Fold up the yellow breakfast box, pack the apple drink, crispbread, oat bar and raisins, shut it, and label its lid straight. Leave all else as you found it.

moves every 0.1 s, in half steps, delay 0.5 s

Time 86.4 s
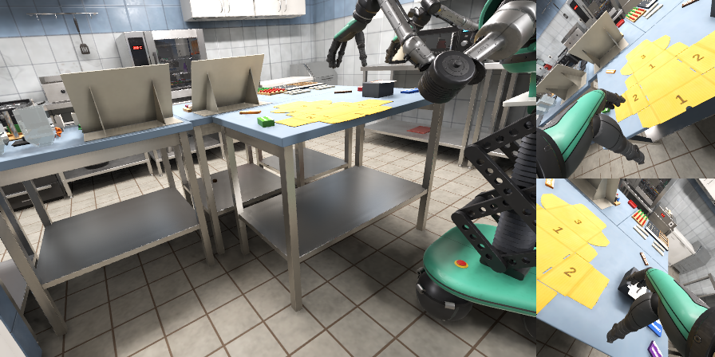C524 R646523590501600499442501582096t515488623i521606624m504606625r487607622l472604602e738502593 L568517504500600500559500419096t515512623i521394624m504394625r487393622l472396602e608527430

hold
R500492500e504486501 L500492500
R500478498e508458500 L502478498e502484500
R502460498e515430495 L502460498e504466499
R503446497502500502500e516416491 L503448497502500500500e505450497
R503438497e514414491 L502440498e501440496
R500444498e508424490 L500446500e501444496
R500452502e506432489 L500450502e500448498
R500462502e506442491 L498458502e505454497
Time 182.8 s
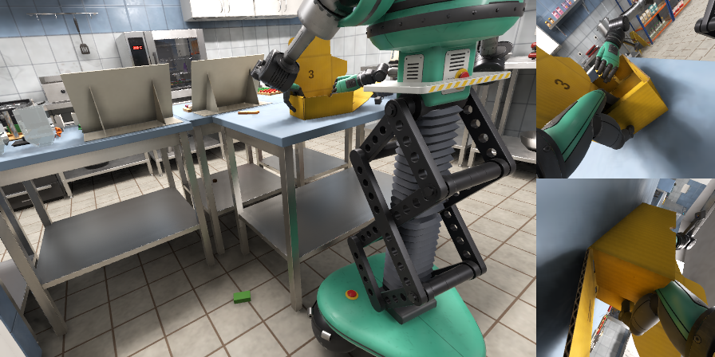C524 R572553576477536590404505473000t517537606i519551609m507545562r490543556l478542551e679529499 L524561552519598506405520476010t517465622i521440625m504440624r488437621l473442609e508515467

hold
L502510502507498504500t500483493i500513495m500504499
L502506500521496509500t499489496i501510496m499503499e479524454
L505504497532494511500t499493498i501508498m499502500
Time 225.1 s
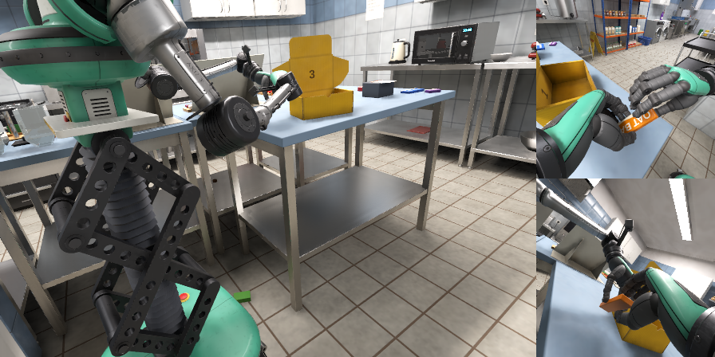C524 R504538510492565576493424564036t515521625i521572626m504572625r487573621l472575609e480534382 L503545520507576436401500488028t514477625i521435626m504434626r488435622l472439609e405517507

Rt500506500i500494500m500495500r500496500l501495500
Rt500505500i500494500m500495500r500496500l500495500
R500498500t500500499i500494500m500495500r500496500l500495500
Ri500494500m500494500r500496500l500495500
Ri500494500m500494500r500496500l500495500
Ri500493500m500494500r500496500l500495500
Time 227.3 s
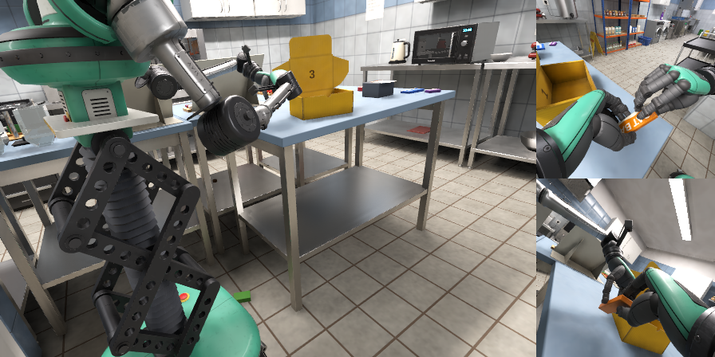C524 R504537510492565576493424564007t515531624i521553626m504553625r487547622l472549609e480534382 L503545520507576436401500488028t515477625i521435626m504434625r488435622l472439609e405517507

Lt500507500i500490500m500491500r500490500l500487500
Lt500509500i500487500m500488500r500488500l499485501
Lt500505500r500490500l500485500
Li500496499
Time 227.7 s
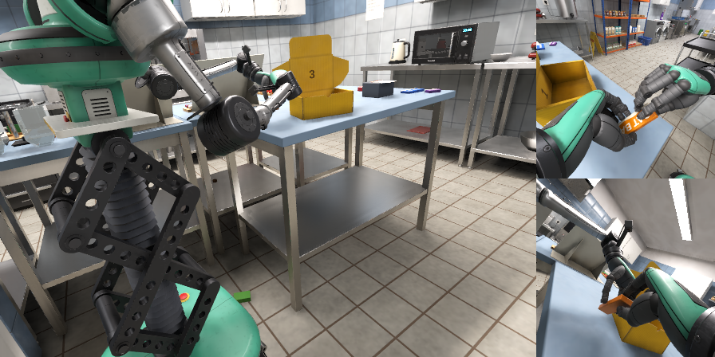C524 R504537510492565576493424564007t515531624i521553626m504553625r487547622l472549609e480534382 L503545520507576436401500488032t515480625i521433626m504432626r488433622l472437609e405517507

hold
hold
Ri500491497m501496498
hold
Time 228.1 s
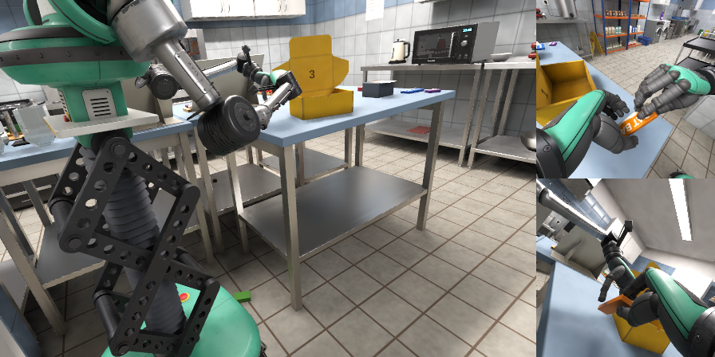C524 R504537510492565576493424564007t515531624i521553626m504553625r487547622l472549609e480534382 L503545520507576436401500488052t514487625i521420626m504421626r488421622l471421610e405517507

L498490508
L497472524
L496456536
L495450540
L495460532500502500500
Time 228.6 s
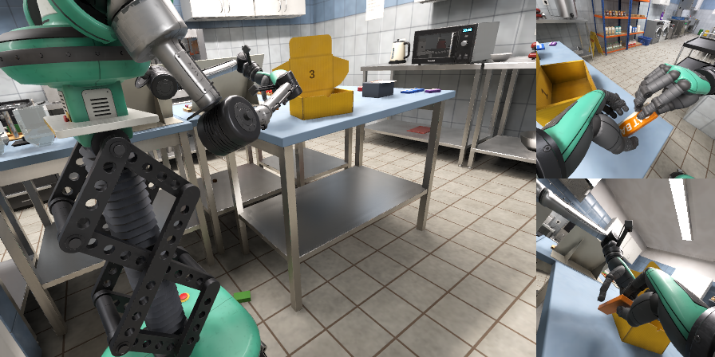C524 R504537510492565576493424564007t515531624i521553626m504554625r487547622l472549609e480534382 L503545520507576436401500488053t514487625i521420625m504419626r488420622l472418609e405517507

hold
hold
Rm500495497
hold
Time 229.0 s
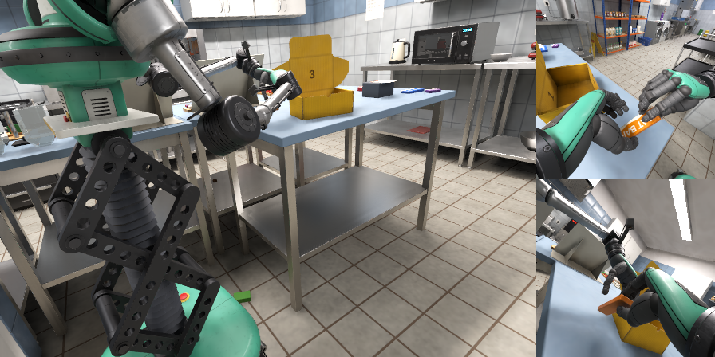C524 R504537510492565576493424564007t515531624i522553626m505554625r487547622l472549609e480534382 L503539525507576436401500488053t514487625i521420625m504419626r488420622l472418609e406513510

L499504496t501497499i500503500m500503499r500503500l500503500
L503526478t501495499i500502500m500502499
L505550458t501491499i500504500m500502500
L506552454t500499500i500501500m500500501
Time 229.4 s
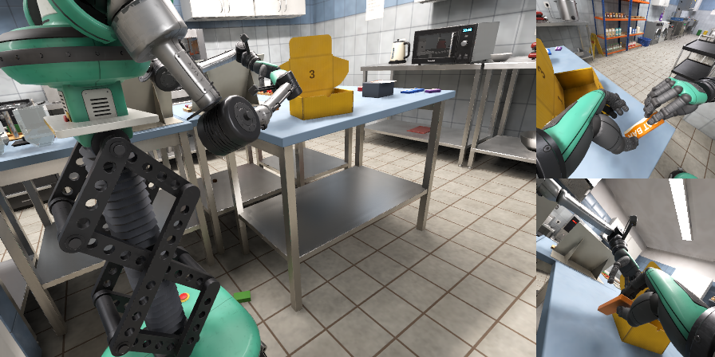C524 R504537510492565576493424564007t515531624i522553626m505554625r487547622l472549609e480534382 L502535528507576436401500489053t514487625i521420625m504419626r488420622l472418609e407511511

L503536468t500496500i500503500m500502500e484522490
L501516484t499503500i500499500m500501500e487508501
Li500499500
Li500499500
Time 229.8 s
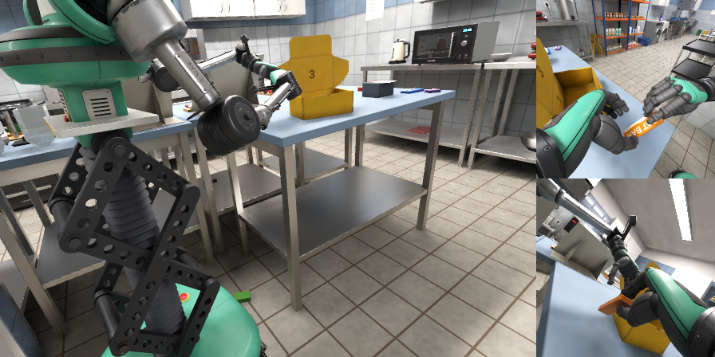C524 R504537510492565576493424564007t515531624i522553626m505554625r487547622l472549609e480534382 L503539525507576436401500489047t515483624i521422625m504421625r488422622l472420609e406514509

hold
hold
Lt500496500i500504500m500505500r500505500l501505500
Rt503514496
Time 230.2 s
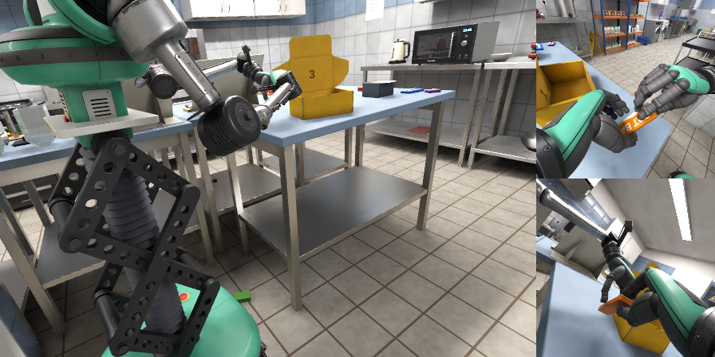C524 R504537510492565576493424564007t515531624i522553626m505554625r487547622l472549609e480534382 L503545519507576436401500489043t515481624i521423625m504423625r488422622l472420609e404517508

Lt500496500i500505500m500505500r500505500l500505500
Lt500497500i500504500m500505500r500505500l500505500
Lt500497500i500504500m500505500r500505500l500505500
Lt500497500i500504500m500505500r500506500l500505500
Lt500496500i500504500m500505500r500506500l500505500
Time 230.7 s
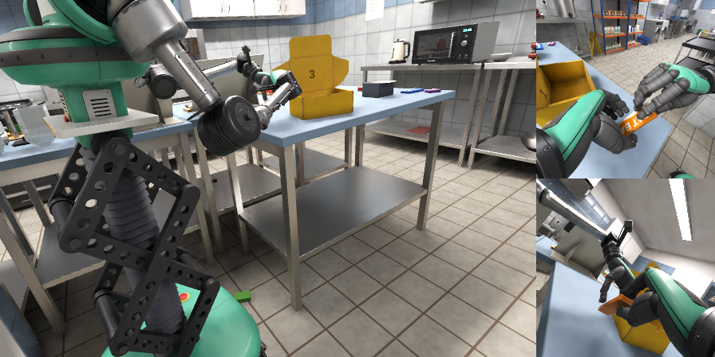C524 R504537510492565576493424564007t515531624i522553626m505554625r487547622l472549609e480534382 L503545519507576436401500489040t515481624i521426625m504426625r488426622l473424609e404517508

Lt500501500i500504500m500505500r500506500l500505500
Li500504500m500500499r500500499l500505500
Li500504500m500499499l500505500
Lt500498500i500499500m500501500r500501500l500503500
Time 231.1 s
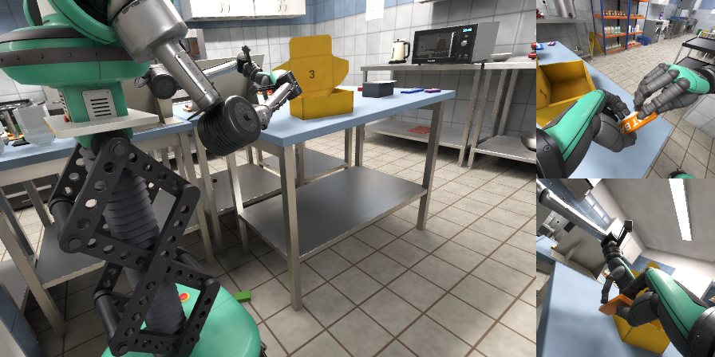C524 R504537510492565576493424564007t515531624i522553626m505553625r487547622l472549609e480534382 L503545519507576436401500489032t515478624i521431625m504432625r488432622l473430609e404517508

Lt500493499i500502499m500503500r499500500
Lt501489498i500504498m500504499r500501500
Lt501487498i500506499m500504499r500502499
Lt501488498r500501500
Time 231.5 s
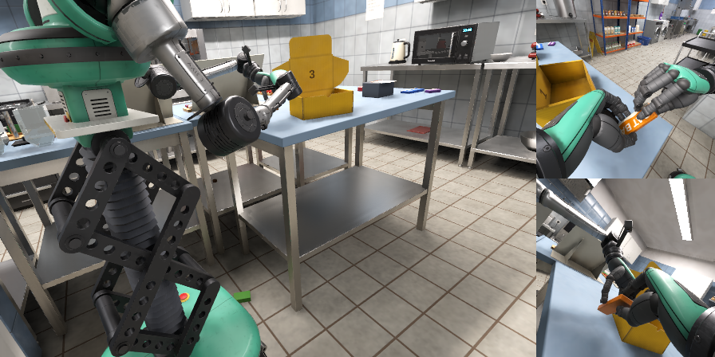C524 R504537510492565576493424564007t515531624i522553626m505553625r487547622l472549609e480534382 L503545519507576436401500489031t515480624i521434625m504434625r488435621l472437609e404517508

Li500506499m500505499
Lr500501500
hold
hold
Rt501507498i499495498m500497499
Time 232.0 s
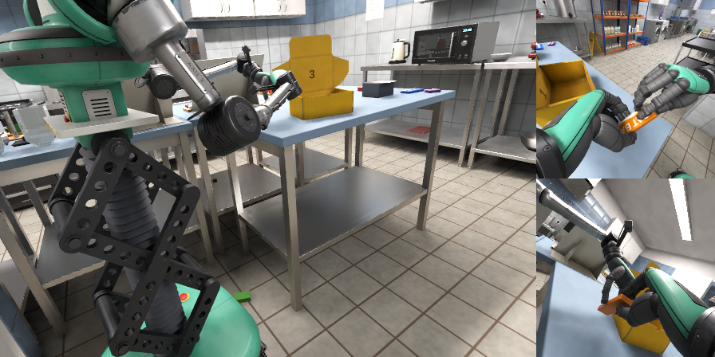C524 R504537510492565576493424564007t515531624i522553626m505553625r487547622l472549609e480534382 L503545519507576436401500489028t515477624i521434625m504435625r487435621l472438609e404517508

Rt501500500i500499500m500499500
Rt500499500i500501500m500501500r500501500l500501500
Rt500499500i500502500m500502500r500502500l500502500
Rt500498500i500505501m500503500r500503500l500503500
Rt500498500i500505500m500503500r500504500l500504500 L500498500
Rt500494500i500509498m500509500r501507499l500508500
Rt500497500i500513499r500511500l500516500
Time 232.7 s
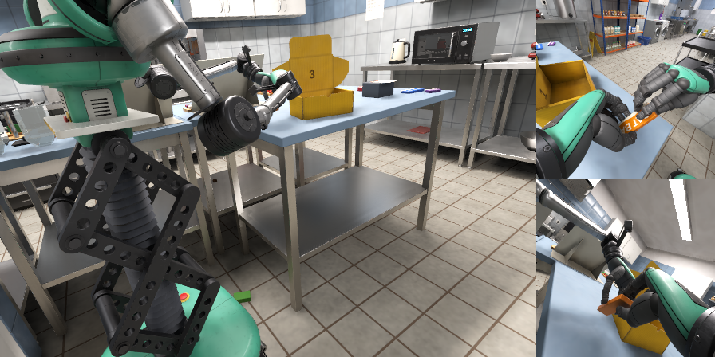C524 R504537510492565576493424564010t516529624i522554627m504554625r487547622l472549609e480534382 L503545519507576436401500489028t515477624i521435625m504435626r487435622l472438609e404517508

Rt500501500i500512500r500514500l500513500
Rt500504500i500506500m500503500r500510501l500507500
Rt500504500i500500499l501503500
Rr500502500
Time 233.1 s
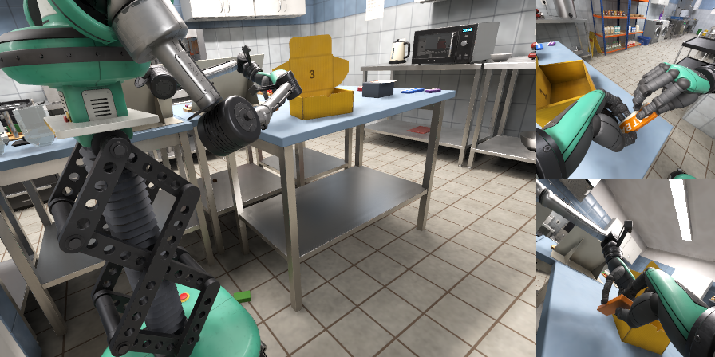C524 R504537510492565576493424564017t515526625i521556627m504559625r488552621l472554609e480534382 L503545520507576436401500489028t516477624i521435625m504435626r487435622l472438609e404517508

hold
hold
R500498498
R499494494
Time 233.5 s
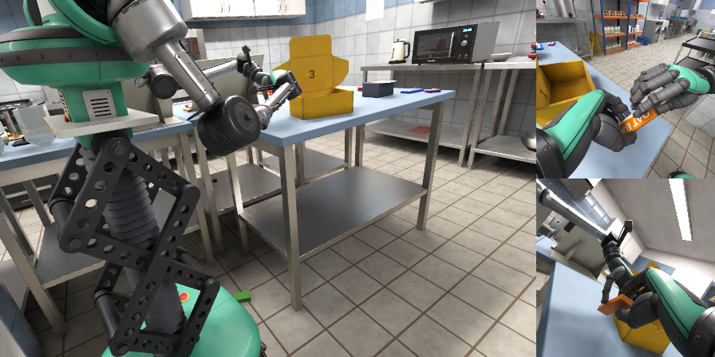C524 R504537510492565576493424564023t515528625i521565625m504566625r488565622l473568609e480534382 L503545520507576436401500489028t516477624i521435625m504435626r487435622l472438609e404517508

R500492492
R500492490
R500494492
R501496496
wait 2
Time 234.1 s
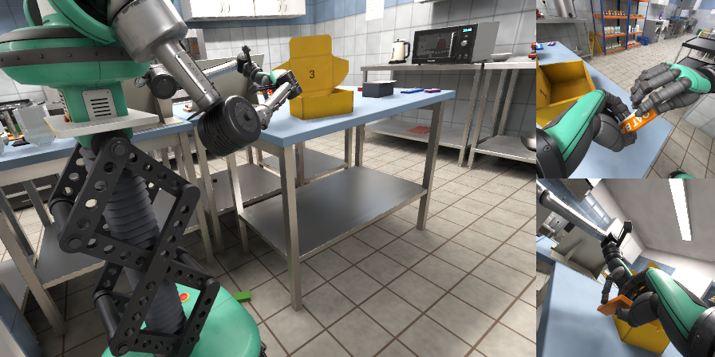C524 R504536510492565576493424564022t515528625i521565625m504566625r488566621l473568609e480534381 L503545520507576436401500489028t516477624i521435625m504435626r487435622l472438609e404517508

hold
Rt500505500i500496500m500496500r500495500l500495500
hold
Rt500505500i500496500m500496500r500495500l500495500 Lt499489498m501505498r500501500
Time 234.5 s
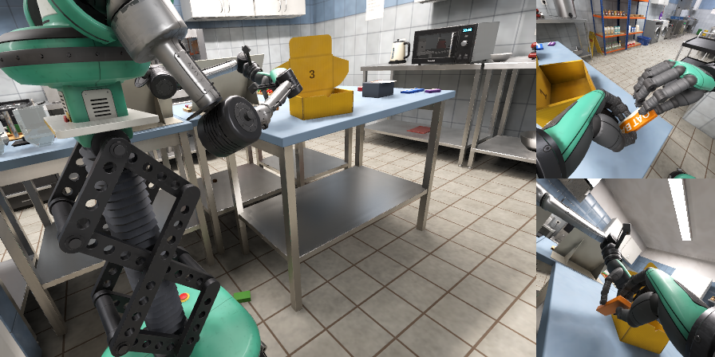C524 R504536509492565576493424564022t515528625i521565625m504566625r488566621l473568609e481534380 L503545520507576436401500489028t516477624i521435625m504435626r487435622l472438609e404517508

Rt499500500i500496500m500496500r500495500l500495500
Ri500496500m500496500r500495500l500494500
Ri500496500m500495500r500495500l500494500
Ri500496500m500495500r500495500l500494500
Ri500496500m500495500r500495500
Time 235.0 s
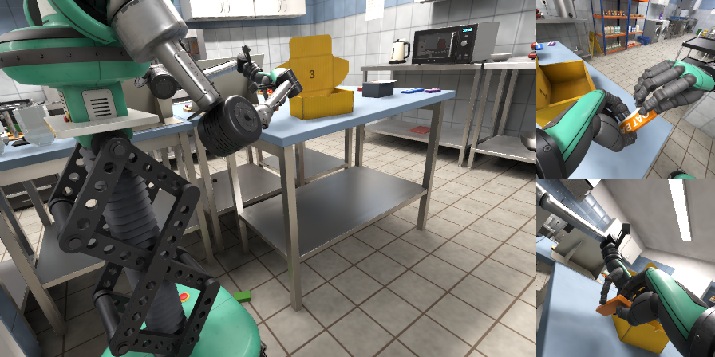C524 R504536509492565576493424564015t515532625i521562625m504562625r488562621l473563609e481534380 L503545520507576436401500489028t515477624i521435625m504435626r487436622l472438609e404517508

Rt500501500i500495500m500498500r500496500
Rt501503499i500498500r500497500l500498500
Rt501509498i499498499m500499499
Rt501515496i499496498m500497499
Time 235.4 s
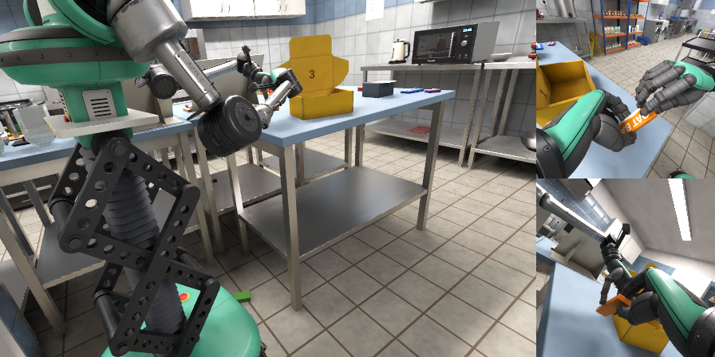C524 R504536509492565576493424564011t515531625i521557625m504557625r488556622l472556610e481534380 L503545520507576436401500489028t515478624i521435625m504435626r487436622l472438609e404517508

Rt501517495i499493497m500496498
Rm500495498
Ri499491496m500493497r500499500l500499500 Lt501489498r500502500
hold
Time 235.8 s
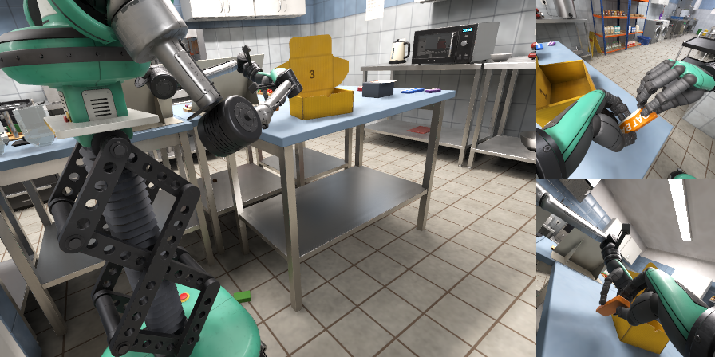C524 R504536509492564576493424564010t515530625i522555626m504555626r488551622l472553610e481534380 L503545520507576436401500489028t515478624i521435625m504435626r487436622l472438609e404517508

Ri500491497
hold
hold
hold
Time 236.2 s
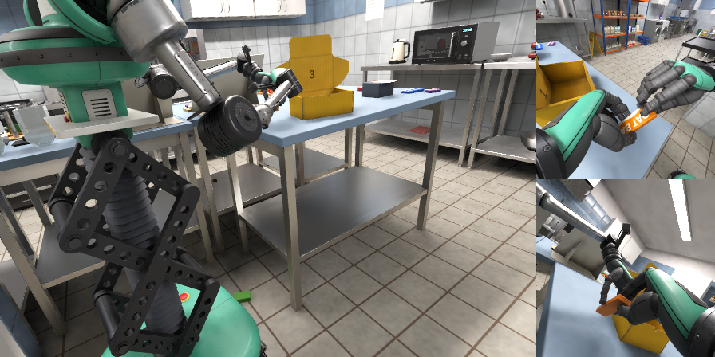C524 R504536509492565576493424564007t515533624i521555626m504555626r488550622l472552610e481534380 L503545520507576436401500489028t515478624i521435625m504435626r487436622l472438609e404517508

hold
hold
Lt500494499i500503499m500503499
Lt499500500i500501500m500501500r500501500
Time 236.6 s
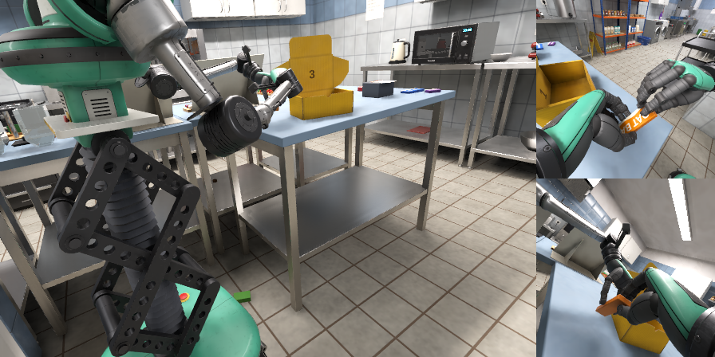C524 R504536509492565576493424564007t515533624i521555626m504555626r488549622l472551610e481534380 L503545520507576436401500489028t515478624i521435625m504435626r487437622l472438609e404517508

Lt500501500i500499500m500499500r500499500l500499500
Lt500501500i500498500m500498500r500498500l500498500
Lt500502500i500497500m500497500r500497500l500497500
Lt500503500i500497500m500497500r500496500l500496500
Lt500507500i500491500m500489500r500490500l500489500
Lt500508500i500488500m500487500r501489500l500487500
Lt500504500m500490499r500489500l501487500
Lm500496499r500493500l500491500
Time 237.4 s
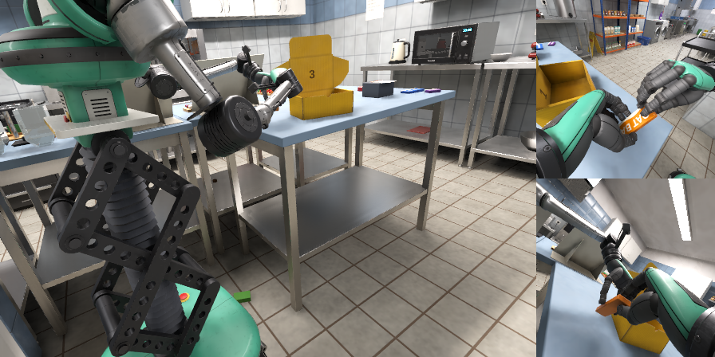C524 R504536509492565576493424564007t515533624i521555626m504555626r488549622l472551610e481534380 L503545520507576436401500489032t515480625i521433625m504433626r487435622l472437609e404517508

hold
hold
hold
hold
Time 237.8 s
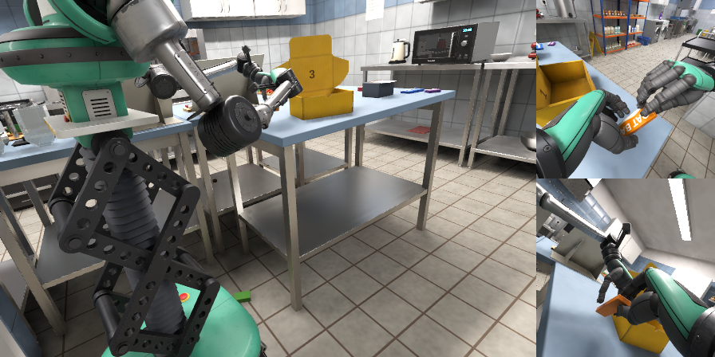C524 R504536509492565576493424564007t515533624i521555626m504555626r488549622l472551610e481534380 L503545520507576436401500489050t515487625i521422626m504421626r488424622l472424609e404517508

L490480516502498500500
L472444545506496501500
L436430558513494505500
L395450540522490511500
R503496470496508501500 L366480515527486516500
R509490420487518501500 L354492505531484517500
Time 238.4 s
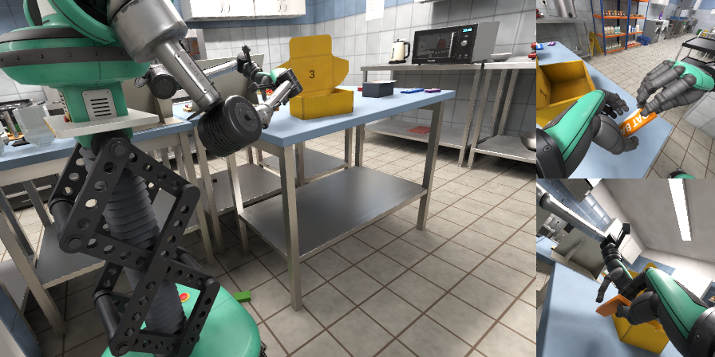C524 R504536509492565576493424564007t515533624i521555626m504555626r488549622l472551610e481534380 L503545520507576436401500489053t515487625i521420625m504420625r487419622l472417609e404516508

R514486378479528502500 L354506503531484519500
R517484365477532501500e480482375 L360522502530484523500
R519492365477534503500e448494392 L368546504527486526500
R521504369474540507500e421504411 L377568508526486530500
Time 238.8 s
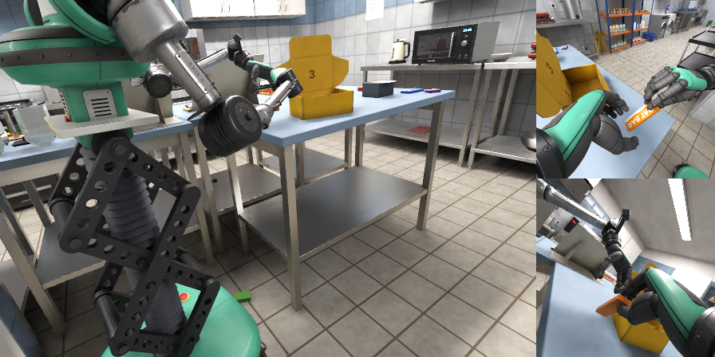C524 R504536509492565576493424564007t515533624i521555626m504555626r488549622l472551610e481533379 L489534529506583445401497483053t515487625i521420625m504420625r487419622l472417609e388518514

R521520378474546509500e404512434 L387586510522486531500
R524534389475552513500e390520461 L396598508520486531500
R526548401478554516500t500515496e382524488 L407608504514488528500
R525558413480556516500 L416614500511490525500
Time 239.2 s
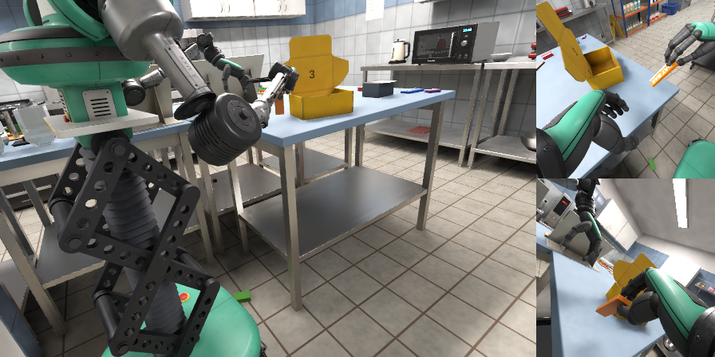C524 R508534485505574567507433574007t515533624i521555626m504555626r488549622l472551610e477530355 L461536530500594465405489471053t515487625i521420625m504420625r487419622l472417609e361520515

R523564423480556516500 L427620496507492522500
R521568431480558518500 L437628490504494517500
R520570435482558518500e430512532 L445632488501494513500
R520574435481558520500e464502513 L452634483500496510500
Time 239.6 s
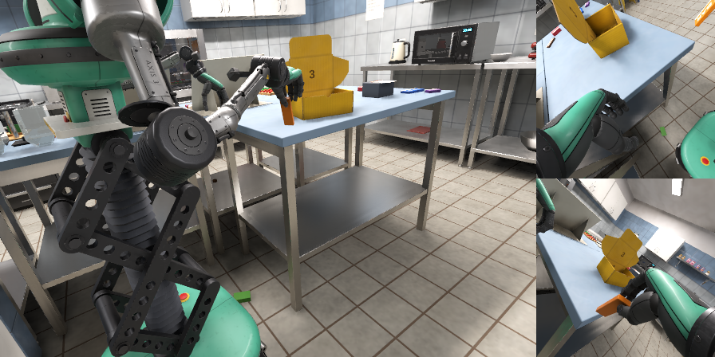C524 R512539461517585550535447577007t515533624i521555626m504555626r488549622l472551610e457534345 L438554533483596479412476459053t515487625i521420625m504420625r487419622l472417609e343517510

R518578436484556519500e490498500 L457634482498496508500
R518580438486556519500e500498498 L459634481496496507500
R515588440487558520500e506502501 L457636480496496507500
R513592441489558520500e508504508 L459634483496498507500
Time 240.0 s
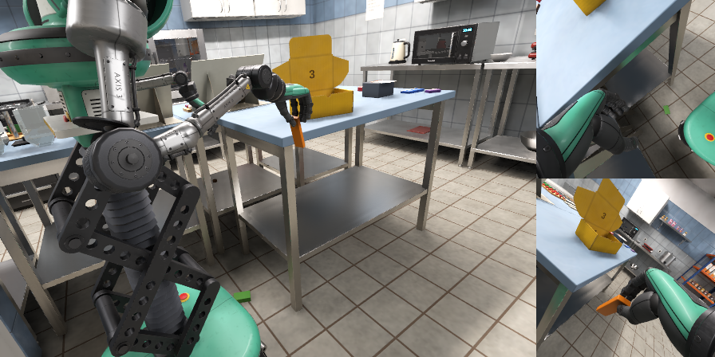C524 R517551445522592532568462563007t514533625i521555626m504555626r488549622l472551610e437537351 L423578532471594482418466454053t515487625i521420625m504420625r487419622l472417609e336518504

R508602444493558521500e510506512 L459636483496498507500
R505610448495556521500e511508515 L461636483497496505500
R501618451499556522500e515508516 L460636479497496505500
R496626454504556521500e514510521 L460634479497496505500
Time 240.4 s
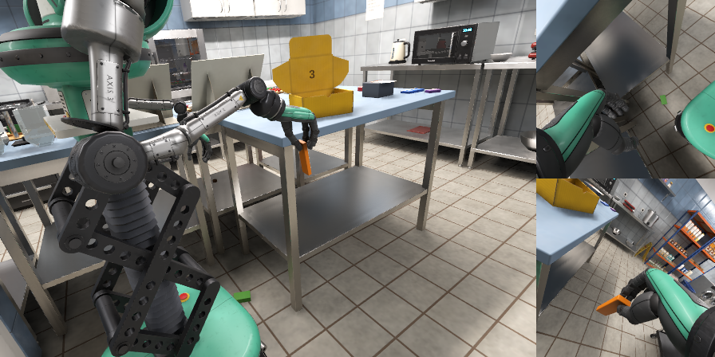C524 R520567432518597514591478535007t514533625i521555626m504555626r488549622l472551610e437536351 L413605528466592479422460452053t515487625i521420625m504420625r487419622l472417609e337524497

R493630456506556520500e520508521 L469606485497498505500
R491632457506556520500e525510524 L483556492
R493630456506556520500e530510529
R491632455508554520500e540510531
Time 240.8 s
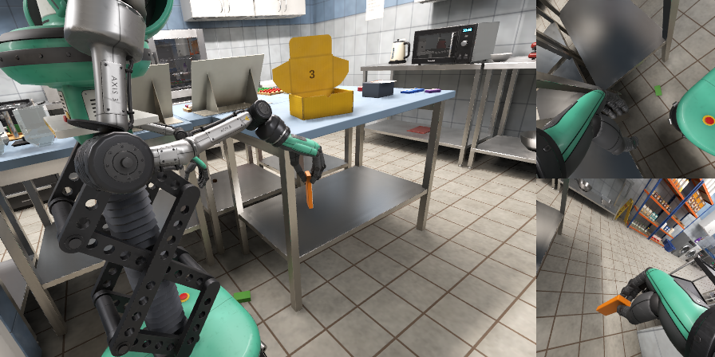C524 R521588421507600504600494498007t514533625i521555626m504555626r488549622l472551610e439538353 L404632525462589475425455452053t515487625i521420625m504420625r487419622l472417609e345531492

R491632455508554520500e542508542
R491632455508554520500e553506548
R491604465505544515500e548504543
R495554478502524509500
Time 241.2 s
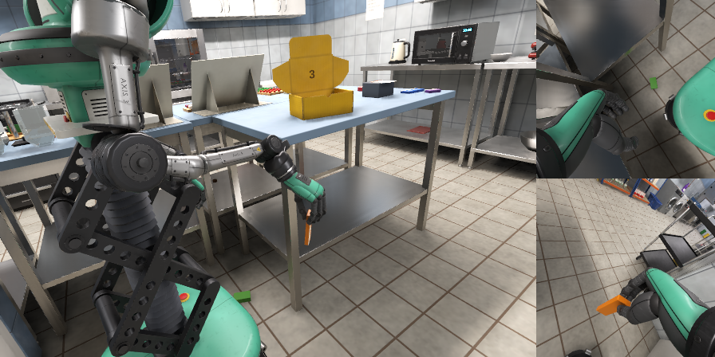C524 R519614412494600508591508460007t514533625i521555626m504555626r488549622l472551610e444540358 L398649522460587473427451452053t515487625i521420625m504420625r487419622l472417609e353535490

hold
hold
hold
B500500501
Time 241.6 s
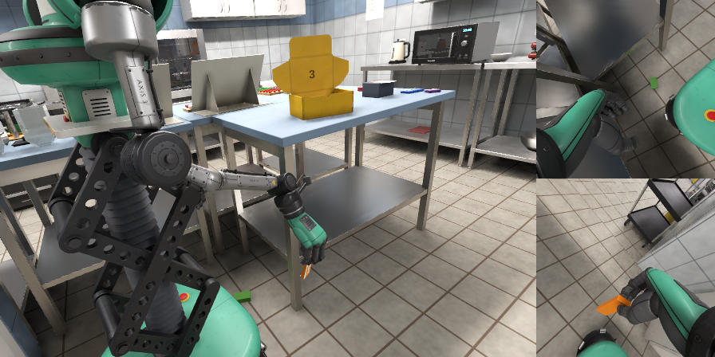C524 R517641404485597517569523431007t514533625i521555626m504555626r488549622l472551610e453541367 L398649522460587473427451452053t515487625i521420625m504420625r487419622l472417609e353535490

B498501507
B493502520
B487504535
B483505549
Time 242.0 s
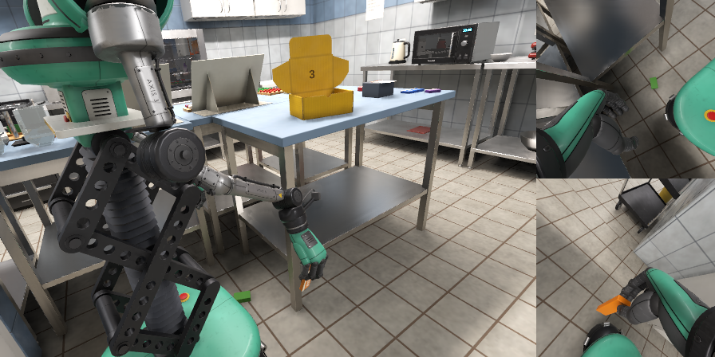C524 R516644402484597518564524427007t514533625i521555626m504555626r488549622l472551610e454541367 L398649522460587473427452452053t515487625i521420625m504420625r487419622l472417609e353535490

B479507561
L498500500 B475507570
B473508577
B472507580
